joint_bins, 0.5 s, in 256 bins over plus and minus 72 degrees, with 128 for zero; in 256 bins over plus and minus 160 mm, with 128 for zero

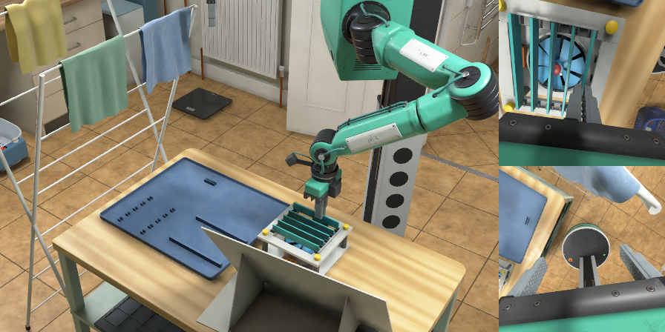R joints 108 25 -86 105 -72 97 -98, 500 -39 1297, 0 0 -100, 0 -100 0, 110. L joints 71 113 -110 132 68 -57 -15, 231 518 965, 1 0 -100, -64 -77 0, 3. Torso joints 781. Base. Camera 503 1781 2018, -5 -82 -58, -100 6 1

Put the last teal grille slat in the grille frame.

128 128 128 128 128 128 128 255 127 126 126 127 126 130 130 0 128 128 128 128
